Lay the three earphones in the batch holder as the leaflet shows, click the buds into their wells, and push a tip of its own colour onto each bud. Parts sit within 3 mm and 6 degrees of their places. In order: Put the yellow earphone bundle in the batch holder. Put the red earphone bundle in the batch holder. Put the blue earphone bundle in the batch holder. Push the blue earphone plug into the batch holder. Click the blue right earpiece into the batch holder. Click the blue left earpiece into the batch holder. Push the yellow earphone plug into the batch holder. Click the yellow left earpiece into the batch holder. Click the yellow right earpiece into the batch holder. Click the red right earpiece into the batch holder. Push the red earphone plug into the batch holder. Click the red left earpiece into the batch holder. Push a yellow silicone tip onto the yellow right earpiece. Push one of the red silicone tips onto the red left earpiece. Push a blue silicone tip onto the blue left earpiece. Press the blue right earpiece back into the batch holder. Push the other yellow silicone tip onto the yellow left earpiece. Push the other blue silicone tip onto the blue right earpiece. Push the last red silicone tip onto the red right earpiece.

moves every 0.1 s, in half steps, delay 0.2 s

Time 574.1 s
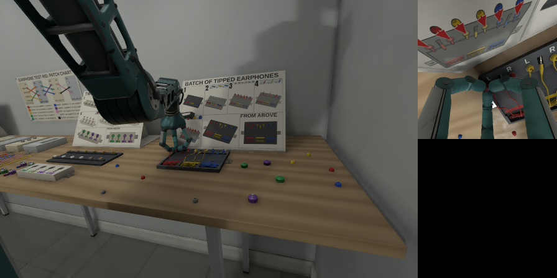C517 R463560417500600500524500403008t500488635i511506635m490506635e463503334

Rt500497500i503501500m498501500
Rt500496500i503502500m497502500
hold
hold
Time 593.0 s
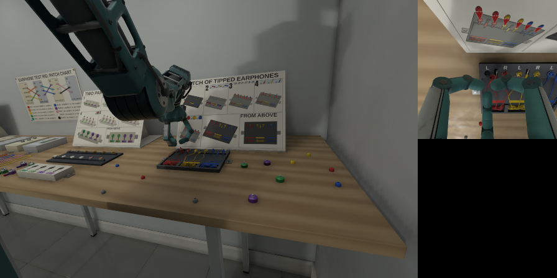C517 R464553413500600500566500425015t500484636i514508636m486508636e467502335

hold
hold
hold
hold
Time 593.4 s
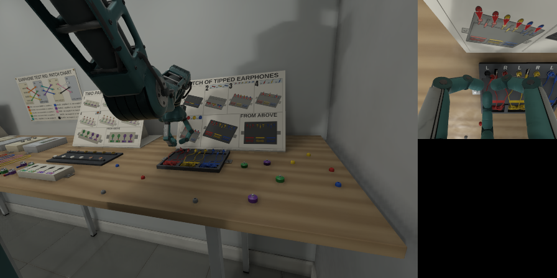C517 R464553413500600500566500425015t500484636i514508636m486508636e467502335

R504504501500474500500t500498500i502501500m499501500
R511506501500446500500
R513506503500430500500
R513506501500428500500
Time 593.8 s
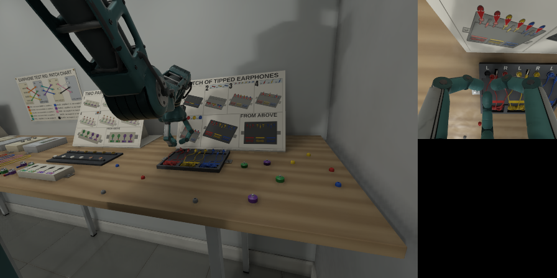C517 R464554413500600500571500430016t500484636i514508637m486508636e468502336

R508508500500430500500
R506512500500434500500
R504520501498456500500
R502526501498478500500
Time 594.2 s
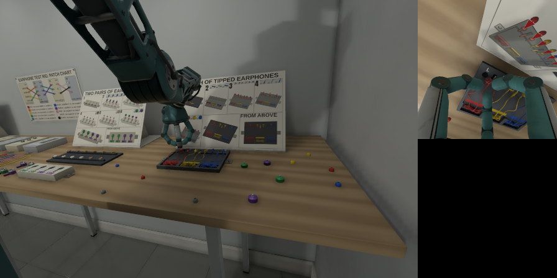C517 R467556414501600501598500479019t500482636i516509637m485509636e472492346

R502524500
R500516500
R500508500
R500504500
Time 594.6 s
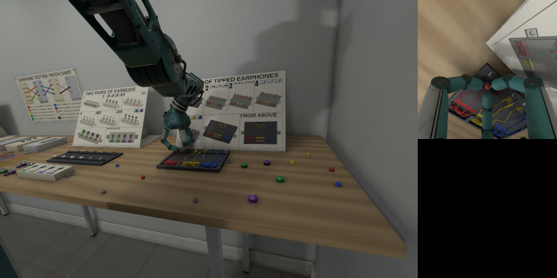C517 R467560414500600500600500494019t500482636i516509637m485509636e473488350

hold
hold
Rm499501501
hold
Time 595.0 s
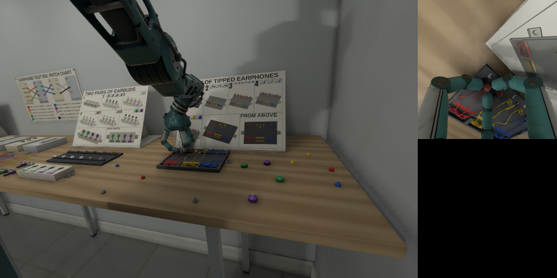C517 R467561414500600500600500494019t500482636i515509636m485509636e473487350

hold
Rt500503500i497498500m502499501
Rt500505500i496498500m503498501
Ri496498500
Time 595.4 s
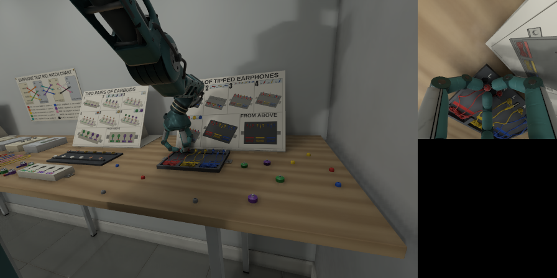C517 R467561414500600500600500494019t500482636i515509636m485509636e473487350

Rt500504500i496498500m504498501
Rt500499500i501500500m504498501
Rm504498501
Rt500500499i499500499m500500501
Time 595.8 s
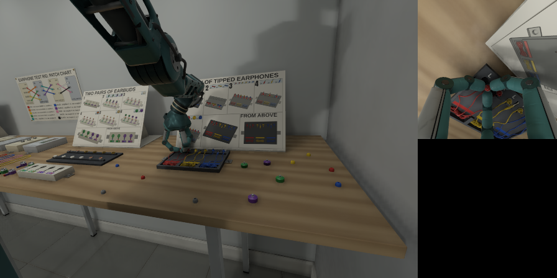C517 R467561414500600500600500494011t500487636i512507637m488507636e473487350

Rt500503499i496498498m502499499
Rt500504499i495497498m502499498
hold
hold
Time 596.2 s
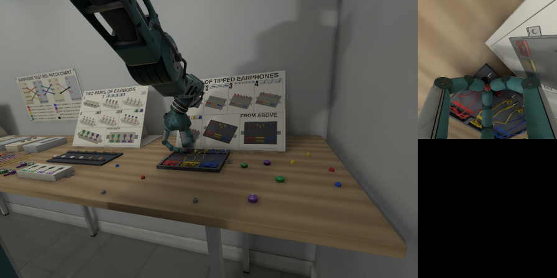C517 R467561414500600500600500494009t500487636i512507636m491505636e473487350

R497498503504484499500
R495492503508470498500t500502498
R494492508510460498500
R494496508510454498500
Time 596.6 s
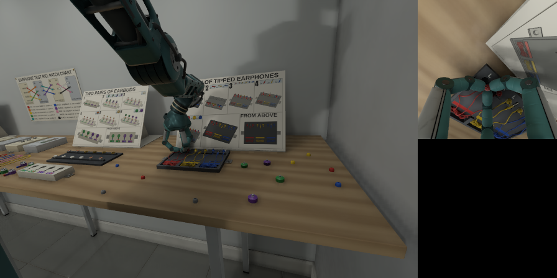C517 R467561414501600502600499501008t500487637i512507637m491505635e473487350

R492498508509454496500
R491502506507460496500
R495504505503476497500
R499504502
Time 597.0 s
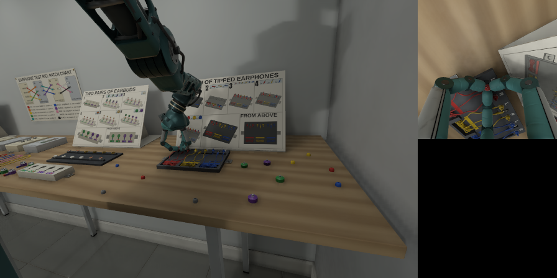C517 R466560416502600509595496532008t500487636i512507637m491505635e471481355

R500504500
hold
hold
hold
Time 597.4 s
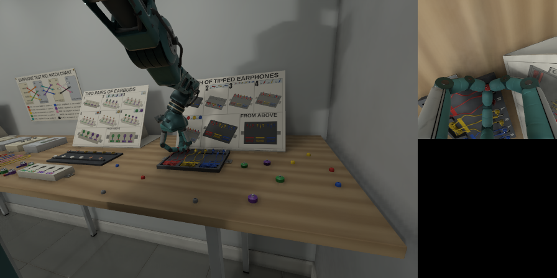C517 R465561416502599510592495538008t500487636i512507637m491505635e471478357

Rt500501500i498499499m501500500
Rt500500501i499500500
Rt500499500i501500500m499500500
Rt500498500i502501500m498501500
R500502500t500497499
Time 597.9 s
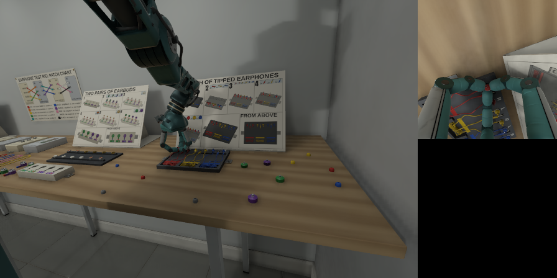C517 R465561416502599510592495538009t500487636i512507637m491505636e471478357

R500502500502500500500t500498500m498501500
Rt500498500
hold
hold
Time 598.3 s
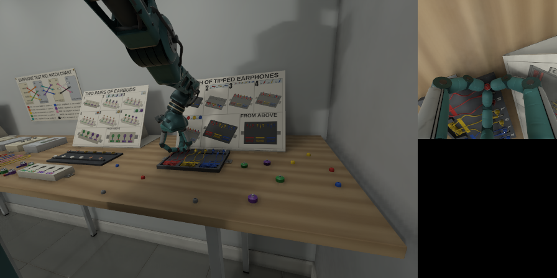C517 R465561417502599510592494538013t500484635i514508637m489506635e471478356

Rt500500501
Rm498501501
hold
hold
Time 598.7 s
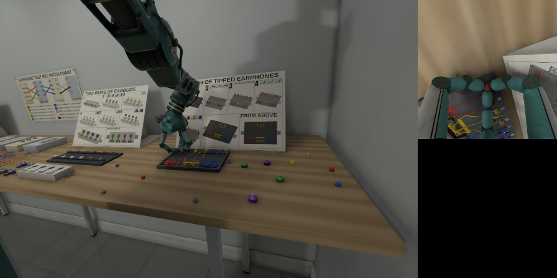C517 R465561416502599511592494538013t500484635i514508637m489507635e471480356

Rm499501500
hold
R500496500
R500488500
